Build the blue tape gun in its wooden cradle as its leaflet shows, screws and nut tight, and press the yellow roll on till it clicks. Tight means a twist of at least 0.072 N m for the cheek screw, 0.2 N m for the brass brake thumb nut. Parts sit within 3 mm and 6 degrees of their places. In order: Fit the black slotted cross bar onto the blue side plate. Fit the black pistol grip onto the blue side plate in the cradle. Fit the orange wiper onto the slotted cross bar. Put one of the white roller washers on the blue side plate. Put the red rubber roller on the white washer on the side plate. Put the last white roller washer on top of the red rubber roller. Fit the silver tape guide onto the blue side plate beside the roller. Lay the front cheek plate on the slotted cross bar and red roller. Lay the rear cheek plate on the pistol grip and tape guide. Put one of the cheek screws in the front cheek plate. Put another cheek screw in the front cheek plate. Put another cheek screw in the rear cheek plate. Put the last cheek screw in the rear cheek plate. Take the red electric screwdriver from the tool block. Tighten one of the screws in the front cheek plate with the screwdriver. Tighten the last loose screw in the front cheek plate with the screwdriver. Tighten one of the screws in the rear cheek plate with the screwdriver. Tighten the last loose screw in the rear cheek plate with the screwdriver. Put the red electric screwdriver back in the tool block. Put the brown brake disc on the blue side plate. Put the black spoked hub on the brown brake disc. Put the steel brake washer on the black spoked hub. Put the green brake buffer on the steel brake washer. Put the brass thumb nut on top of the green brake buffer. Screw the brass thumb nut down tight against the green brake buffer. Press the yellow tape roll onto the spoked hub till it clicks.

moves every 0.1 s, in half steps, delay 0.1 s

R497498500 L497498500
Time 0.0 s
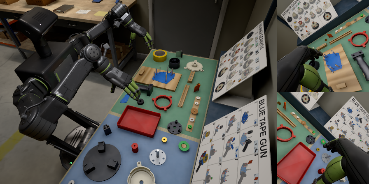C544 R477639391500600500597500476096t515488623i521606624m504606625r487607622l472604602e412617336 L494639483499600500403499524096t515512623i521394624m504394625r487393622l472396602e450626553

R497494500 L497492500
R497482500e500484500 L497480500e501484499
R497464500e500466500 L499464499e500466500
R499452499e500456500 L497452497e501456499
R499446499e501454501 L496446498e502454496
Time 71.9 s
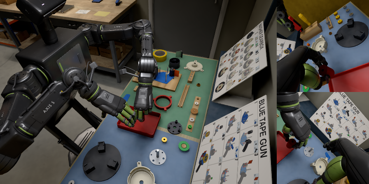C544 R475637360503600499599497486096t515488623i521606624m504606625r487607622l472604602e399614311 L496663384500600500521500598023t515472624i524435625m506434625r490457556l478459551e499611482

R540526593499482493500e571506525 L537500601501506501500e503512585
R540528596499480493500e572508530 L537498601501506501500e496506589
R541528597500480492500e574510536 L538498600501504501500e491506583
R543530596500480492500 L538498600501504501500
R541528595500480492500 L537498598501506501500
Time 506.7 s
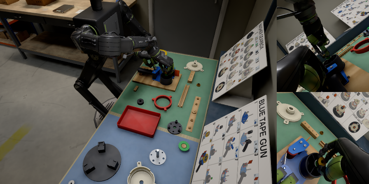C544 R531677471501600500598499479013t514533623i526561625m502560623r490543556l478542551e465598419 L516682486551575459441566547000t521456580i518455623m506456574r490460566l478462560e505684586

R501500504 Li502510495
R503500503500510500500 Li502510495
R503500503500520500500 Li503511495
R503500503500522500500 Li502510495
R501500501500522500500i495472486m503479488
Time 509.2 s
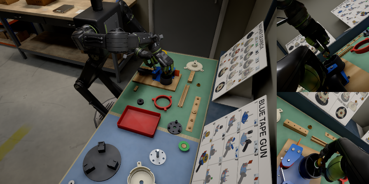C544 R532676471500600500583500444018t509530623i523563625m503562624r490543556l478542551e472598425 L517682486551575459441566547000t521456580i518456623m506456574r490460566l478462560e505684586

Rt501493500i499507500m499507500r500499501l500499501
Rt504493501i500507500m501508501r500500503l500500503
Rt505496501i501503500m502504501r500499504l500499504
Rt504499501i501500500m503501500r500498507l501497504
Rt502501501m502499500l501498504
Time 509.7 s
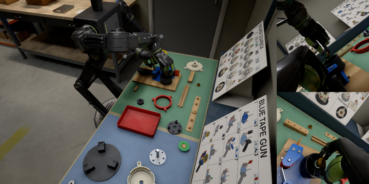C544 R532677471500600500583500444032t513523624i523570625m504570625r490542560l478541555e472598426 L517682486551575459441566547000t521456580i518456623m506456574r490460566l478462560e505684586

Rr500499505l501499503
Rr500500502
R499498501t501500500r500500501l500500502
hold
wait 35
R500490500
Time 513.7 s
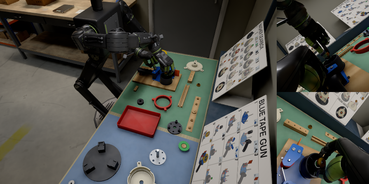C544 R532677471500600500583500444031t515524624i524570625m506569625r490540566l478539560e472598426 L517682486551575458441566547000t521456580i518456623m506456574r490460566l478462560e505684586

R500484500
R499480501
R497482503
R497488503
hold
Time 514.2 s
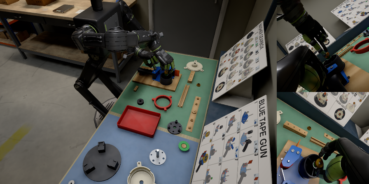C544 R531673471500600500583500444031t515524624i524570625m506569625r490540566l478539560e471596425 L517682486551575458441566547000t521456580i518456623m506456574r490460566l478462560e505684586

hold
R500498500t500506500i500495500m500495500
Rt500512500i500489500m500489500
Rt500506500i500494500m500495500
Rt501513496i499494498m500494498r500500499l501500499
Rt500503500i500496500m500497500r500500501l501500500
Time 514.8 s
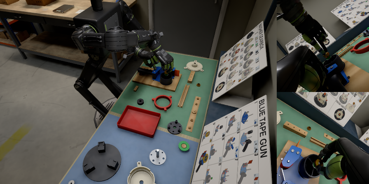C544 R531673471500600500583500444014t515533624i524561625m506561625r490540566l478539560e471596425 L517682486551575458441566547000t521456580i518456623m506456574r490460566l478462560e505684586

Rt501513496i499494499m500493498r500500499l500500499
Rt503526488i498487495m499487494r500500497l500500498
Rt500503499i500498499m500498499r499500500l500500501
Rt500501500i500498500m500499501r500500497l501501498
Rt499490504i500503502m501505503r500500502l500500501
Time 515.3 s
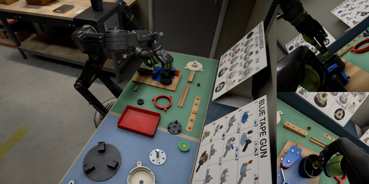C544 R531673471500600500583500444000t516546621i523556624m505554623r490540564l479539559e471596425 L517682486551575458441566547000t521456580i518456623m506456574r490460566l478462560e505684586

Rt499490503i500502501l500500501
Rt499492503r500500502
Rr500500501
hold
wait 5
R499502501
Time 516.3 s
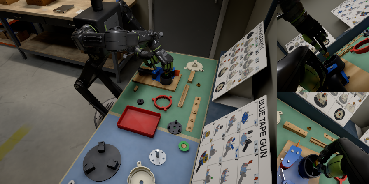C544 R531673471500600500583500444007t515536625i523558625m506558625r490540566l478539559e471596425 L517682486551575458441566547000t521456580i518456623m506456574r490460566l478462560e505684586

R500504503
R500506503
R499508501i501501501
R499512501
R496518501
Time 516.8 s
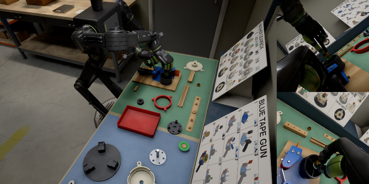C544 R532673471501600500583499444006t515536625i523556625m506557625r490540566l478539559e472596426 L517682486551575459441566547000t521456580i518456623m506456574r490460566l478462560e505684586

R496522501i501503501m500501501
R496526501i501505502
R496528501m501502502
R496530501i502507502m501503502
Rt501500499i502508502m501504502
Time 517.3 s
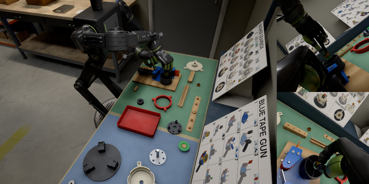C544 R532674471502600500583498444004t514536625i523553624m506555624r490540566l478539559e472597426 L516682487551575459441566547000t521456580i518455623m506456574r490460566l478462560e505684586

Ri502509503
Rt502499500i502510503m500505503
Ri502511504m500506504
Rt501502500i501506502m500503502
Rt501507498i500502501m500499500r500501498l501500498
Rt501510497i500499500m500498499r500500497
Rt501508498i500501501m500499500r500500497l501500497
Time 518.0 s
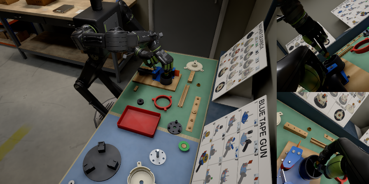C544 R532674472502600500583498444002t515537624i523553623m506554623r490540565l479539559e472597426 L516682487551575459441566547000t521456580i518455623m506456574r490460566l478462560e505684586

Rr500500497
Rt501506498r500500497l500500498
R497530497t501504499i501503501m500501501r500500497l500500498
R497534497t501502500i501504502r500500497l500500498 Li502510495
R496538496t501501500i501505502m500503502r500501498l500501498e508514503
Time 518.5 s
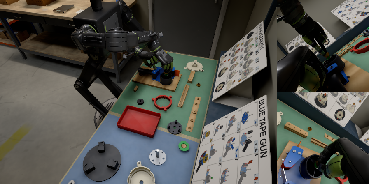C544 R532674472502600500583498444000t515539623i522551623m506553623r490540561l479539555e472597426 L516682487551575459441566547000t521456580i518455623m506456574r490460566l478462560e505684586

R496542496e510514505
Rt501500500r500501500l500501500 Li502510496
R496544496r500501501l500500501 Li502510496
Rt501502500i501504502m500502502 Li502511495
Rt501505499i501503502m500501501r499501499l500500499 Li501512494
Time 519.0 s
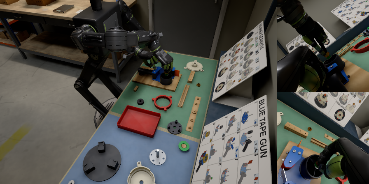C544 R532674472502600500583498444000t514539623i522551622m506553622r490541559l478541554e472597426 L516683487552575459441566547000t521456580i520454624m506456574r490460566l478462560e504684586

Rt502507499m500500501r499501498l500501498 Li502512494
Rr500501498 Li504513494
Rt501505499m500501501r500501498l500501498
R498544494500504506500t501502499i501504502m500502501
R498544494500512506500t501501500i501505502m500503502r500499500l501500500 Li503511495
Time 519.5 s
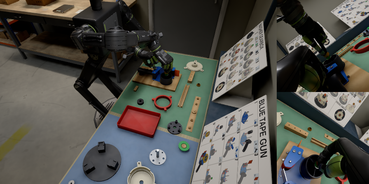C544 R532674472502600500583498444000t514540623i522551622m506552623r490543557l478542551e472597426 L516682487551575459441566547000t521456580i518455623m506456574r490460566l478462560e505684586

R496544496500518506500t501500500i501506502r500499502l501499502
R496542496501518504500t501501500l501499503 Li502510495
R496542496501518504500t502503500i501505503m501502502l500499502
R496542496501520504500t503506499i501503502m500500501l500500499
R496542496501520504500t503509497i500502501m500499500r500501498 Li503511495
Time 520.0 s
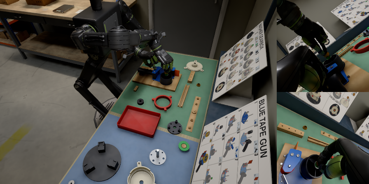C544 R532674472502600500573498432000t513539623i522550622m506553622r490542559l478540554e475598429 L516682487551575459441566547000t521456580i518455623m506456574r490460566l478462560e505684586

R496542496500520506500t503507498l500501498 Li503512495
R496542496500520506500t503505499i501504502m500500501r500501498
R495542494501518504500 Li502509495
R495542494501518504500t504506499m500500501 Li503510495
R495542494501520504500t504505499e516518515 Li502509496
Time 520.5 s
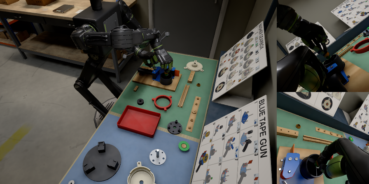C544 R532674472502600500560499420000t512541622i522549622m506553622r490543556l478541551e478599432 L516682487551575459441566547000t521456580i518455623m506456574r490460566l478462560e504684586

R496542496501516504500t504504499 Li502509496
Rt504503500m500501502
Rt504502500i501506503 Li501510495
hold
Rt503501500
Ri501507503m501502502 Li500511495
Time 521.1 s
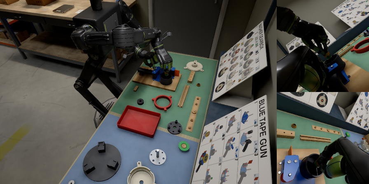C544 R532674472502600500553499415000t512542622i522548621m506552622r490543556l478541551e479599434 L516682487551575459441566546000t521456580i521455624m506456574r490460566l478462560e505684586

R498536494t503500501m501503502r500500501l501500501
R498530494 Li502512494
R498522494t503501500i501506503m500503502 Li502509495
R498514494
R498506494t503500500i501506503 Li502508496
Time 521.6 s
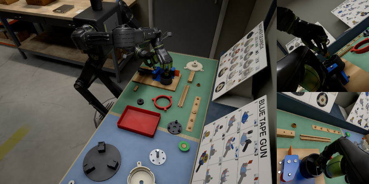C544 R532674472501600500553500415000t513542622i522549622m506552622r490543558l479541552e479599434 L516682487551575458441566547000t521456580i518456623m506456574r490460566l478462560e505684586

R498500494
R499494496t502499501i501507503m500504502r500499501l500500501 Li502508496
R499490499t501492502i502512503m500509502r500499502l501498502
R499490499t500484502i501516502m500515502r500498506l500499503 Li502508496
Rt500483501i501515500m500515501r500499503l500499505
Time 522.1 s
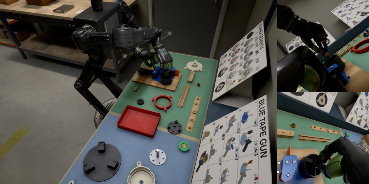C544 R531672472500600500553500415015t515533624i524563626m506563625r490541560l479540554e478598433 L517682486551575458441566547000t521456580i518457622m506456574r490460566l478462560e505684586

Rt500488500r500500502l500499504 Li502508496
Rr500500502l500499504
R500498500l500500502
Rr500500502
Rr500500502
hold
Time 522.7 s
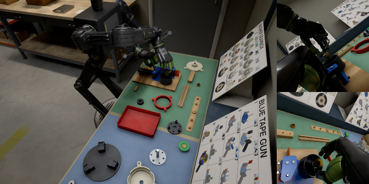C544 R532672471500600500553500415037t515521624i524572625m506573626r490541566l478539560e478597433 L517682486551575458441566547000t521456580i518457622m506456574r490460566l478462560e505684586

Rr500499501
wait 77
R499496501
R499488501
R499476501 L500514500
R499470499 L500498500
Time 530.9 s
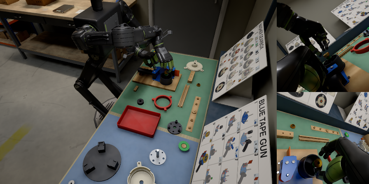C544 R531671472500600500553500415037t515521624i524572625m506573626r490540566l478539560e478597433 L517682486551575458441566547000t521456580i518457622m506456574r490460566l478462560e505684586

R499472499 L500482500
R499482501 L499480501
Li499497502
R497496503 Li498491505
Li498490505
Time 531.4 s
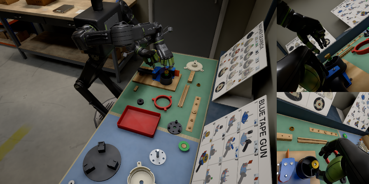C544 R532666472500600500553500415037t515521624i524572625m506573626r490540566l478539560e477594433 L517680487551576460440565548000t521456580i519461621m506456574r490460566l478462560e505684585

hold
hold
L499498499i500498501
hold
hold
hold
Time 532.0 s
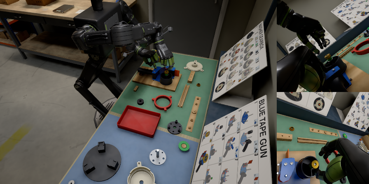C544 R532666472500600500553500415037t515521624i524572625m506573626r490540566l478539560e477594433 L517680486551576460440565548000t521456580i517452625m506456574r490460566l478462560e505684584

L499474501501500501500
L504452507504500504500e520488480
L521448530509498510500e532476493
L541456555514496519500e540468518
L551468572517496522500e540462542
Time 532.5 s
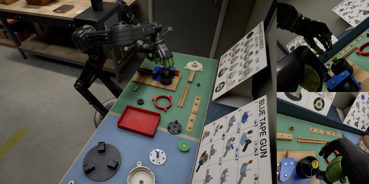C544 R532666471500600500553500415037t515521624i524572625m506573626r490540566l478539560e477594433 L520671491546581464436558550000t521456580i517452625m506456574r490460566l478462560e509681582

R499498501 L556480581520496522500e536458559
L559486584520496525500e531454568
L560486583520496525500
L560488583520496525500
L559488581520496525500
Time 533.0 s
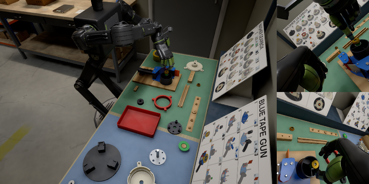C544 R532666472500600500553500415037t515521624i524572625m506573626r490540566l478539560e477594433 L535667514527594481423533555000t521456580i517452625m506456574r490460566l478462560e518670598

L554488575517496525500
L548488569514498522500
L543490561514498519500
L537492553512498516500
L530492543509498513500
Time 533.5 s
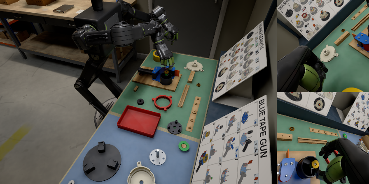C544 R532666472500600500553500415037t515521624i524572625m506573626r490540566l478539560e477594433 L549664534506600495417508556000t521456580i517452625m506456574r490460566l478462560e520658614

L522494531508498509500
L512496516505498506500
hold
hold
hold
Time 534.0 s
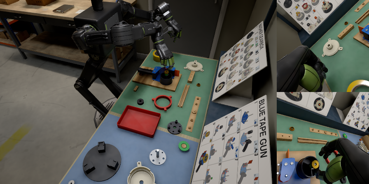C544 R532666472500600500553500415037t515521624i524572625m506573626r490540566l478539560e477594433 L553664540500600500416500555000t521456580i517452625m506456574r490460566l478462560e520654617

hold
hold
L496498498
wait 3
Rt500498501i500503501
Rt500485502i500518500m500510500r500500504l501499501
Rt499466497i498533495m500527497r498509529l501500516
Rt500454487i497547485m499544490r495543547l497520540
Rt500459481i497534486m498541487r494575536l490561538
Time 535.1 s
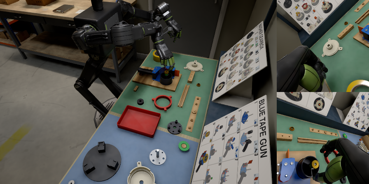C544 R532666472500600500553500415069t514505626i524591625m506585625r490540576l479538564e477594433 L553664539500600500416500555000t521456580i517452625m506456574r490460566l478462560e520654617

Ri498522487m498530486r497572510l490582505
Rt500491491r502547491l493559486
Rm500506495r503521490l499527481
Rr502509495l501508492
R491498511500494500500t500507507i500490508m500493505r501497503l503499502e500494503
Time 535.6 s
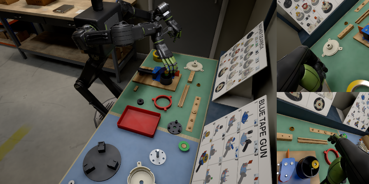C544 R532666472500600500553500415096t515464606i521629608m504630609r487627607l468621588e477594433 L553664539500600500416500555000t521456580i517452625m506456574r490460566l478462560e520654617

R480498534500480500500t500509509i500498502m500499501r500495505e501490507
R467498556500464500500t501514509i500492504m500495502r500495505l501496505e502490509
R459498571500452500500t500501501i500495504m500495504r500496504l501496504e504490510
R456498580500448500500t500498499i500497503m500496504r500495504l501496504
R453498582500446500500t500497498i500498502m500497503
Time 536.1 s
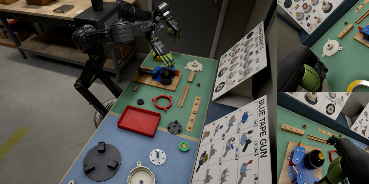C544 R526666483500600500572500431096t515475615i521621614m504624612r487624611l471619591e477592435 L553664539500600500416500555000t521456580i517452625m506456574r490460566l478462560e520654617

R457500584501446499500t500501500m500497503r500498501 L505498493500492500500
R464500586503446500500t500502501 L515498484500476500500
R475502589501446501500m500498502e519498534 L523498474500462500500
R492504590500446500500t500501501e523500541 L526498472501458499500
R510506590500446500500t500512506i500492504m500495502e525510540 L524496473501458499500e529492448
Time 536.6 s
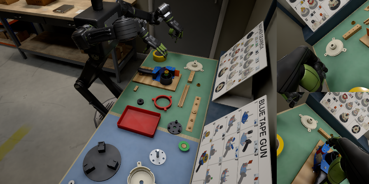C544 R516666506500600500597500475096t515474615i521619616m504620617r488620614l472616594e481591441 L556664537500600499409500541000t521456580i517452625m506456574r490460566l478462560e523655611

R523508589501446501500t500501500i501500501m500499500e523518535 L524496473500458500500e531474456
R530508588501446501500t500498498m500501499e523522535 L526498475500460500500e529468461
R533508586501446499500t500494497i500504498e523524535 L523498477501462499500e525470462
R532516581501448499500e523534535 L515496484501472499500e517478471
R528532574501448499500e527568524 L505496490500486500500e508490485
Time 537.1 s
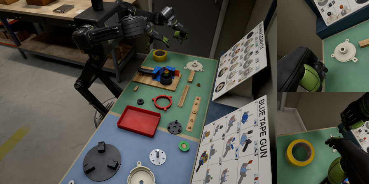C544 R522669531500600499596501526096t515476616i521619617m504619617r488620614l472616594e488595452 L564664530500600500400500503000t521456580i517452625m506456574r490460566l478462560e530650598

R521548556503454500500e524598508
R512560529503466500500e514610495
R505560509501480499500e506598492
R500552500e499580493
R496536498500498500500e497560497
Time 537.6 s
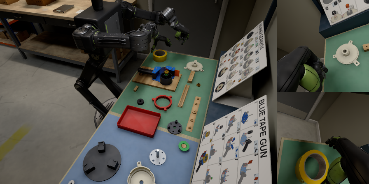C544 R527682544500600500581500559096t515475616i521619616m504619617r488620614l472616594e493617455 L565664529500600500400500497000t521456580i517452625m506456574r490460566l478462560e532648596

R499514499e499524499
Re500504500
hold
R496498498
R497500497
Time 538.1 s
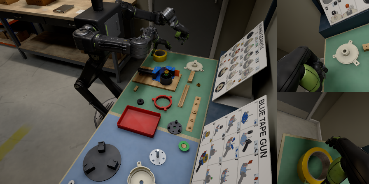C544 R527687544500600500580500560096t515475616i521619616m504619617r488620614l472616594e492624455 L564664529500600500400500497000t521456580i517452625m506456574r490460566l478462560e532649596

R500502494e497516497
R500506494e496526496
R499512496e496530498
R499516499e496528498
R497518500e498520504
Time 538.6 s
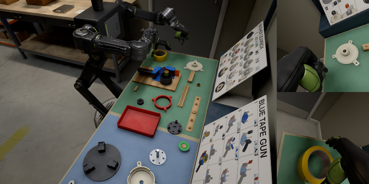C544 R528689543500600500580500560096t515475616i521619616m504619617r488620614l472616594e492629454 L565664529500600500400500497000t521456580i517452625m506456574r490460566l478462560e532648596

R497514500
hold
hold
Rt500502501i500495503m500496503r500495503l500495504
Rt500505503
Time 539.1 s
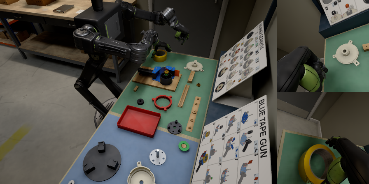C544 R528692543500600500580500560096t515475616i521619616m504619617r488620614l472615594e491632454 L565664529500600500400500497000t521456580i517452625m506456574r490460566l478462560e532648596

Ri500495503m500496503r500496503l500495504
Ri500496503m500495503r500496503l500491506
Rt500502501i500496503m500495503r500496503
Rt500502501i500495503m500495503r500495503
Rt500503502i500494504m500495503r500495503l500496502
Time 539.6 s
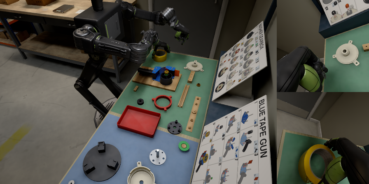C544 R528692543500600500580500560096t515480619i521611621m504611622r488612619l472602604e491632454 L565664529500600500400500497000t521456580i517452625m506456574r490460566l478462560e532648596

Rt500505503i500494503m500495503r500494502l500496502
Rt500505503i500499501m500495502r500494501
R496500498t500505502m500495500r500495500
Rt500501500m500496500r500495500l500499501
Rm500496500r500495500
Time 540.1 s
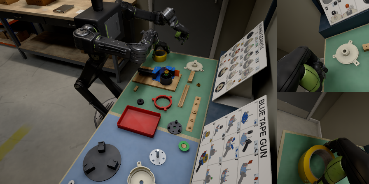C544 R528691543500600500580500560096t515483621i521608623m504603625r488603621l472598606e491632454 L564664529500600500400500497000t521456580i517452625m506456574r490460566l478462560e532648596

Rm500495500r500494500l500497501
Rr500494500l500495502
Rt500513504i500492503m500498501r500501500l499504498
Rt500526505i500486504m500496500l499507497
R497498497t501536505i500481505m500492501
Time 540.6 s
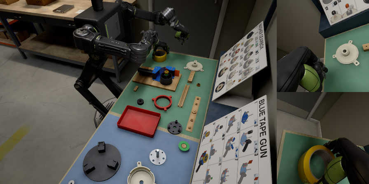C544 R528692543500600500580500560096t515484621i521607624m504601626r488597621l473593608e491632454 L564664529500600500400500497000t521456580i517452625m506456574r490460566l478462560e532648596

R499490499m500491500
R500480500
R500464500t500531503i498482504m500489500
R497458500m501488500
R496470498
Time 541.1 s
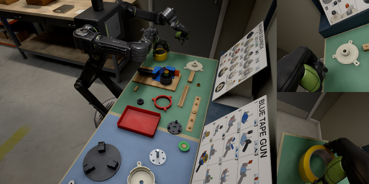C544 R528687543500600500580500560096t515489623i522607624m503603625r488599621l472597606e491630454 L565664529500600500400500497000t521456580i517452625m506456574r490460566l478462560e532649596

Rm502485501r500493501
hold
hold
R497496500 L497498481499524496500
R497496500 L497496463499546493500
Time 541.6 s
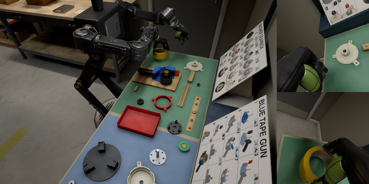C544 R528684543500600500580500560096t516489623i522604625m503603626r487598622l472597606e492628453 L565664529500600500400500499000t521456580i517452625m506456574r490460566l478462560e532648596

Rt498529502r501496501 L497494457499554490500
L497494457498554491500
L497496457496554493500
L498496456496554493500
L497496457496554493500
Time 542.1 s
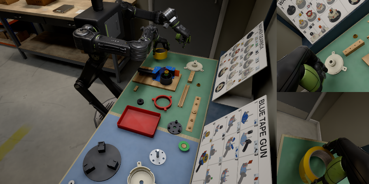C544 R528684543500600500580500560096t515490623i522604625m503603626r487599622l472598606e492628453 L565663517506600497412507548000t521456580i517452625m506456574r490460566l478462560e531648599

L497496457493554493500
Rt498528502i497485503m502485500 L498496459492554494500e500496506
L498496459493554495500
L500496457493554495500
R497492500 L500496457492554497500
